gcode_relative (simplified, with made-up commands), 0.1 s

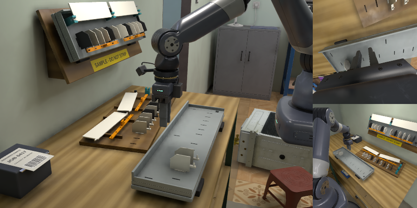R 495 337 128, -1 0 -100, 3 -100 0, 23. Base. Camera 265 1096 467, 30 -89 -34, -94 -33 2

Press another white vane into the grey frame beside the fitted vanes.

G91 G1 X19.4 Y-17.1 Z-0.2 A-0.2 B0.0 C0.8 S23.4
